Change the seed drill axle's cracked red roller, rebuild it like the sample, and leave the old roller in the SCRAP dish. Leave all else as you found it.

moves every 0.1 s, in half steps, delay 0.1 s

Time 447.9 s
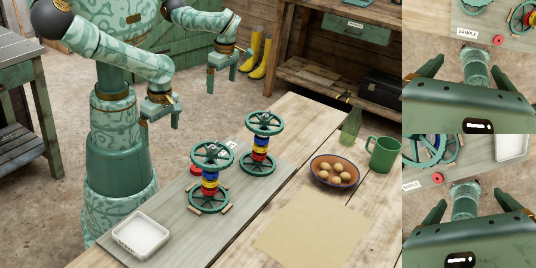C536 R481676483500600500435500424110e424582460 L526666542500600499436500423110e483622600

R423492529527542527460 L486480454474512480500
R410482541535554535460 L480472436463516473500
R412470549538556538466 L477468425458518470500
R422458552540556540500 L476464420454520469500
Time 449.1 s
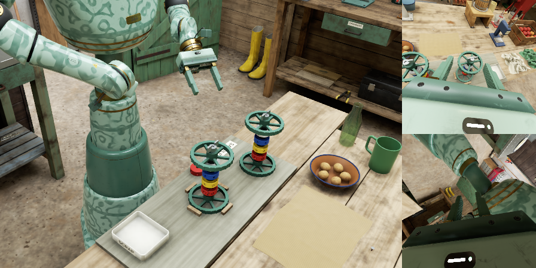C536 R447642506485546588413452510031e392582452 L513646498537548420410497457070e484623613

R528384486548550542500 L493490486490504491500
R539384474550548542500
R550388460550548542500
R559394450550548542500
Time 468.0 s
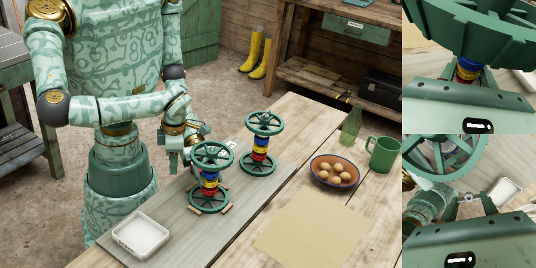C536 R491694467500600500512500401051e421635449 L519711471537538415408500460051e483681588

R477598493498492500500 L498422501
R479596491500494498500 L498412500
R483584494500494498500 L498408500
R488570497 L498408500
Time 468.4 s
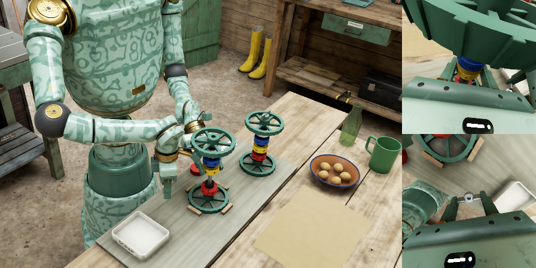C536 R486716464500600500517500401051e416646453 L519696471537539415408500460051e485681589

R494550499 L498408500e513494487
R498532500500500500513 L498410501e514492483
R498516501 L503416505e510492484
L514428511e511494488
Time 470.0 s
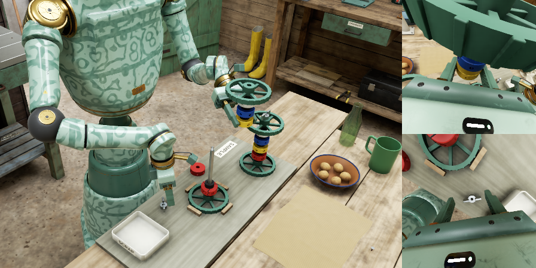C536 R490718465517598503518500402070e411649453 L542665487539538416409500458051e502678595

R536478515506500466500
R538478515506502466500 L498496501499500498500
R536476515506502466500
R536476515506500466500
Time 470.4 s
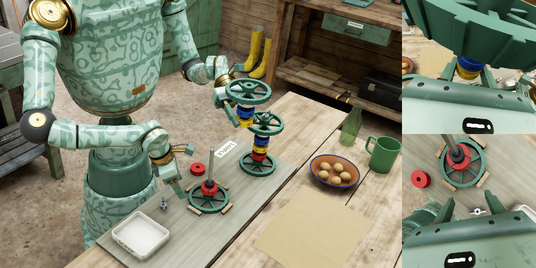C536 R499713469542591507517500402070e405651454 L542665487540537416409500458051e502678595

R535476516506500466500
R534476514505502468500
R526478512504502472500
R520484511503500478500
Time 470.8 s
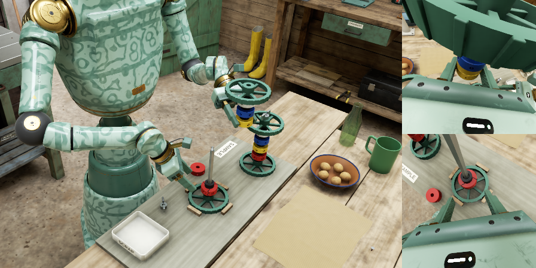C536 R507708472563577510517500401070e401654456 L542665487540537416409501458051e502679595

R511490505501500488500
hold
hold
hold
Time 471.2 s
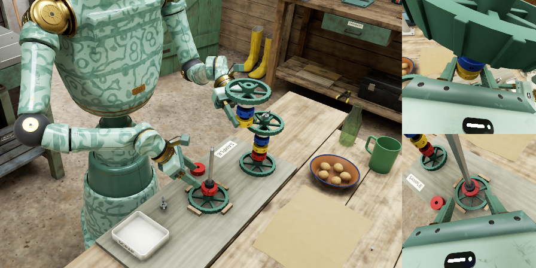C536 R509706473570571511516500401070e400656457 L542665487540537416409501458051e502679595

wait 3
R498498501 L497494503
hold
R498498501
L498496501
hold
R500500502
R506504501
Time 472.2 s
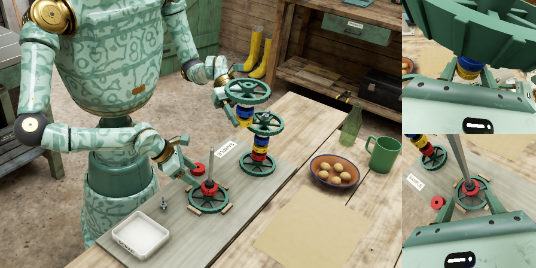C536 R509706473570571511516500401070e400656457 L542665487540537416409501458051e502679595

R514512501
R526522502
R536532502
R540536503
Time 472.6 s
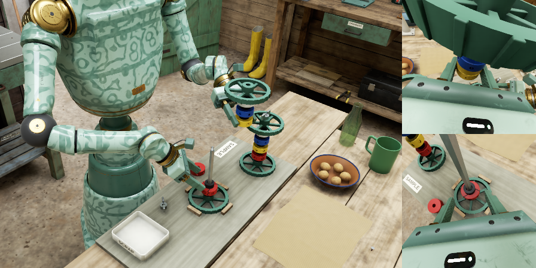C536 R514710473570571512516500401070e403657459 L542665487540537416409501458051e501679595

R538536503
R528526503
R518516502
hold
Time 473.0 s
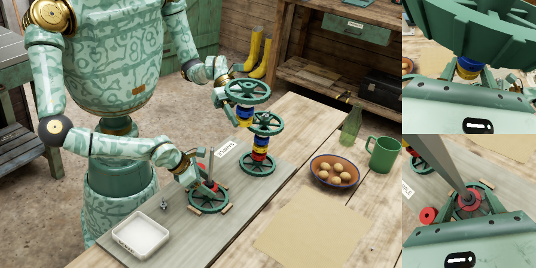C536 R521717474570571512516500401070e412660463 L542665487540537416409501458051e501679595

hold
R500498500500500500475
hold
hold
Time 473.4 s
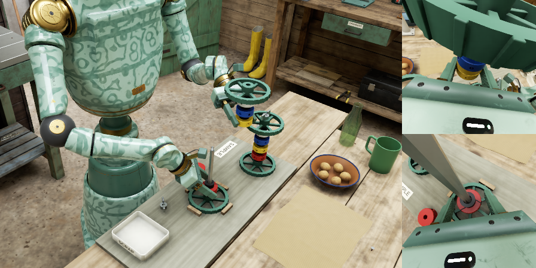C536 R522718474570571512516500401053e414661463 L542665487540537416409501458051e501679595

hold
R498498501
R498486501500500500492
R498468500
R498442500
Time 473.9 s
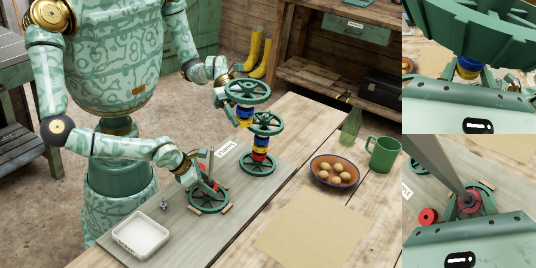C536 R522717474570571512516500401050e413660463 L542665487540537416409501458051e501679595

R500420500
R500402500
R498394500
R500392498
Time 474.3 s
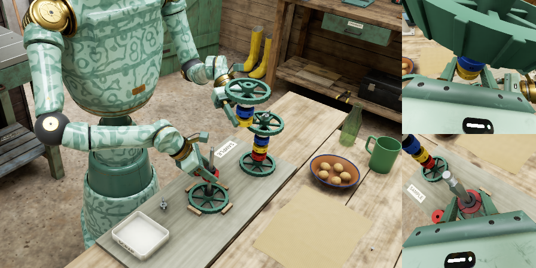C536 R522700474570571512516500401050e412655458 L542665487540537416409501458051e502679595

R500394498
R499398498
R495410495
R481440483
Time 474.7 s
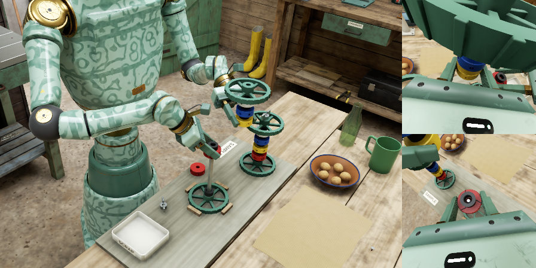C536 R522675474570571512516500401050e413644451 L542665487540537416409501458051e502679595

R464472471500498500500
R446498459500496500500
R433518451500496500500
R432532449500496500500
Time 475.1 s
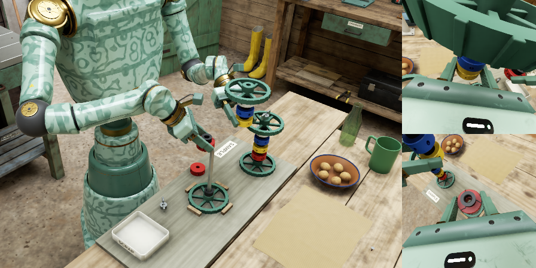C536 R514670467569571512518500402050e406641448 L542665487540537416409501458051e502679595

R435542452500494500500
R439552455502494500500
R444558458502496500500
R446560459500496500500
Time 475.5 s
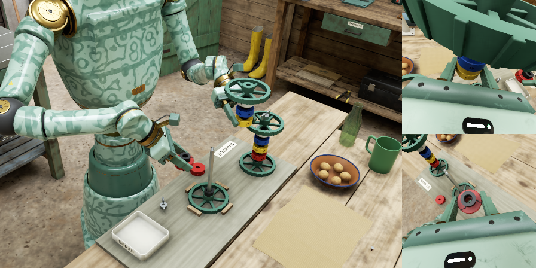C536 R500680456569571515522500402050e390640447 L542665487540537416409501458051e502679595

R446562461500496500500
R446562461500496500500
R446562461498496500500
R448562461498496500500
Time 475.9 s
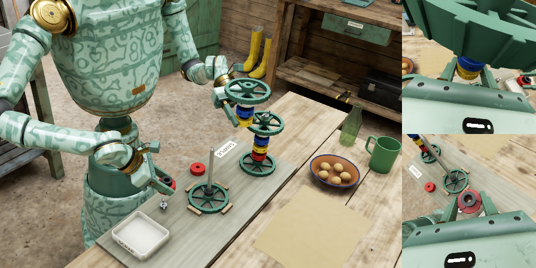C536 R489694446569571518525500403050e381641449 L542665487540537416409501458051e502679595

R448562461500496500500
R447560463500494500500
R452556466
R465540473500498500500
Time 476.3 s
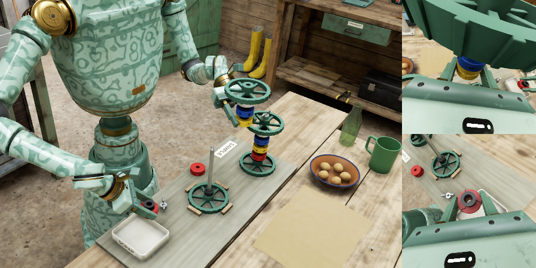C536 R478708437568570520528500404050e377644452 L542665487540537416409501458051e502679595

R479524485
R489510493498498501500
hold
R498498501500500500500
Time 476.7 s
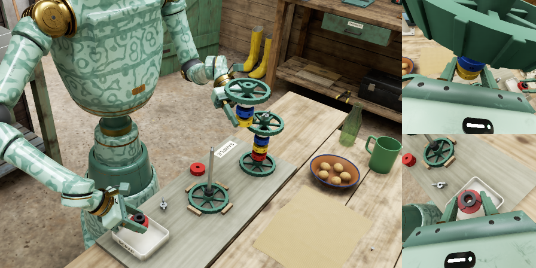C536 R472714433567571521530500404050e377647454 L542665487540537416409501458051e502679595

R500498502
hold
hold
R500510502
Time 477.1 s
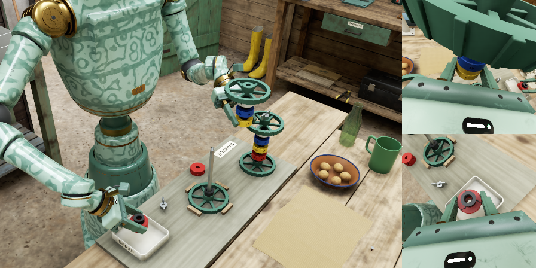C536 R472714433568571521529500404050e377647454 L542665487540537416409501458051e501679595

R500524502
R499540504
R499550504
R500542502
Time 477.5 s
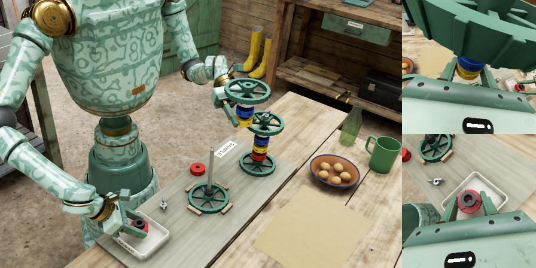C536 R472723433568571521530500404050e380652456 L542665487540537416409501458051e501679595

R500528502500500500510
R500514502500500500508
hold
hold
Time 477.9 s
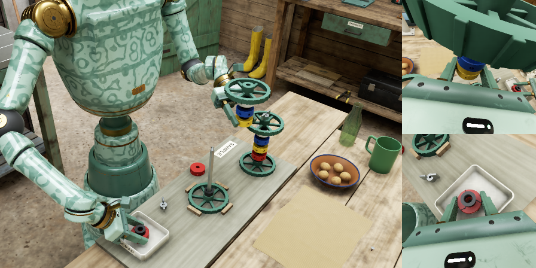C536 R473727433568570521530500404050e382654458 L542665487540537416409501458051e501679595

hold
hold
R500496500
R500488500
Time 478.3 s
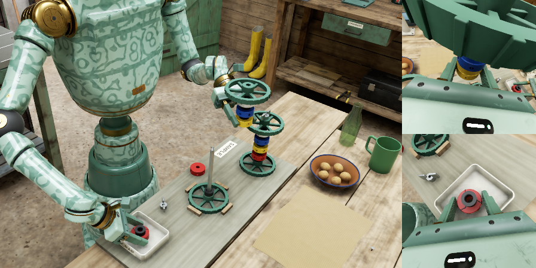C536 R473727433568571521530500404058e382654458 L542665487540537416409501458051e501679595

R502478500
R502474500
R502478500
R500486500
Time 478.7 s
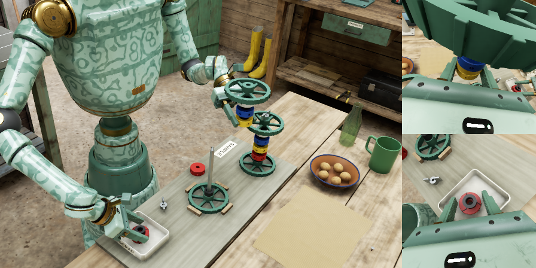C536 R473723433568571521529500404058e381652456 L542665487540537416409501458051e502679595

hold
R500498502
R500498502500500500465
hold
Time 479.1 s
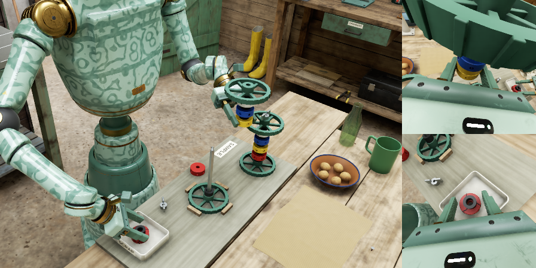C536 R473722433568571521529500404058e380652456 L542665487540537416409501458051e502679595

hold
hold
hold
R500486500
R501472502498500500490
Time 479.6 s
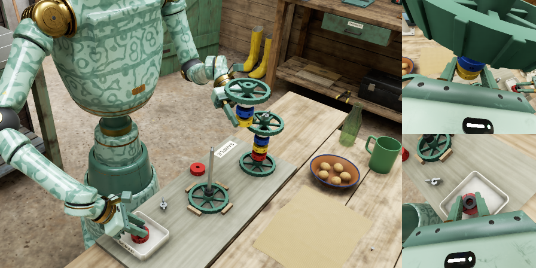C536 R473722433567571521529500404029e380652456 L542665487540537416409501458051e502679595

R504460509498498500500
R511454523500496500500
R524468547502492500500
R535488570500490500500
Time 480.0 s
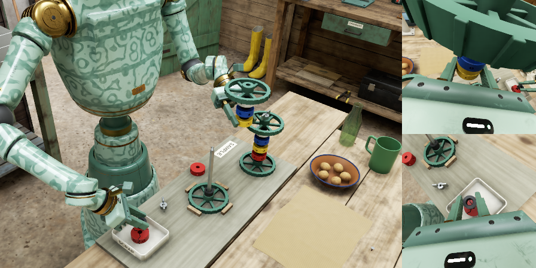C536 R475713436567571522531500405029e378647454 L542665487540537416409501458051e502679595

R544500584500488498500
R549502590500486498500e531514501
R548502591500486500500
R548504593500486500500
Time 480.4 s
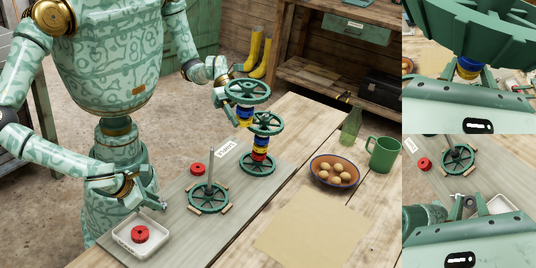C536 R484713453565571528539500408029e382649454 L542665487540537416409501458051e501679595

R546506593500486500500
R548504591500486500500
R548502591500486500500
R548504593500486500500
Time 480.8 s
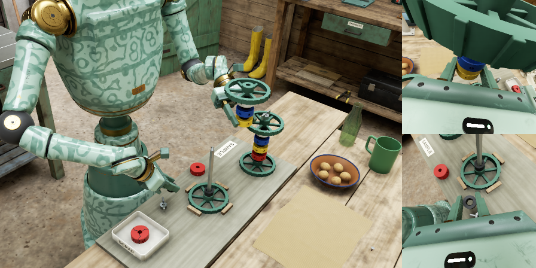C536 R494714473562571534549500413029e391655456 L542665487540537416409501458051e501678595

R546504591500486500500
R547502589500486500500
R544504584500486500500
R538504575498488500500
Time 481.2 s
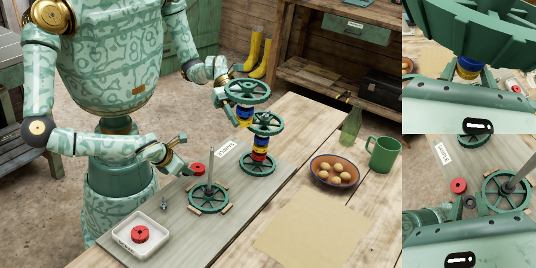C536 R506716496557571542559500419029e407662463 L542665487540537416409501458051e501678595

R526500553500492500500
R515498532500496498500
R507500516500498498500
hold
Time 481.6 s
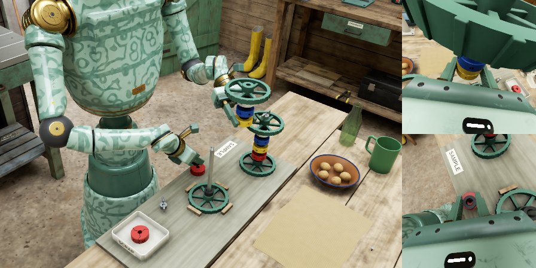C536 R511716507555571545564500423029e412664467 L542665487540537416409501458051e501678595

hold
hold
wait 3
R501510504
R505522505
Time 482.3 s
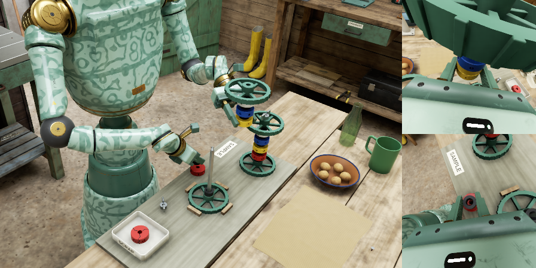C536 R512716507555570545564500423029e412664467 L542665487540537416409501458051e501678595

R503526505
R501526502
R500518502
R498506501500500502535
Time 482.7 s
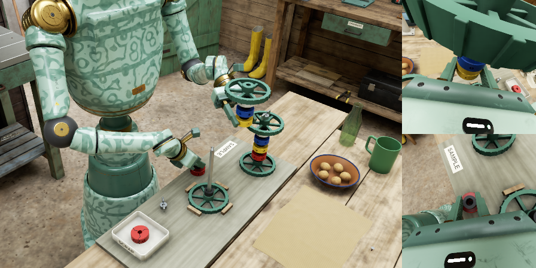C536 R512723508555570545564500423029e413666470 L542665487540537416409501458051e501678595

hold
hold
hold
R500500502
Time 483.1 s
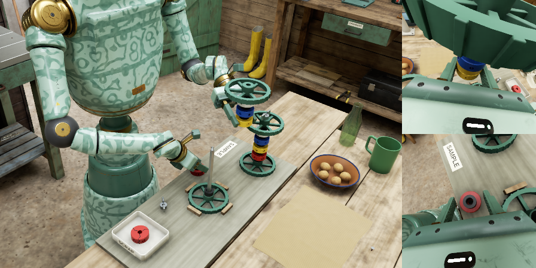C536 R512723508554571545564500423064e414666469 L542665487540537416409501458051e501678595

R500508502
R500516502
R500520502
R500520500
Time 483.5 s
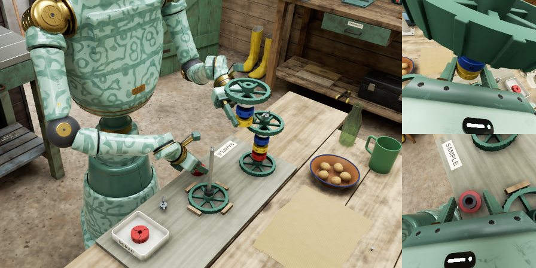C536 R512726508554571545564500423064e414667470 L542665487540537416409501458051e501678595

R500512500
R500502502
hold
R500498500498500500481
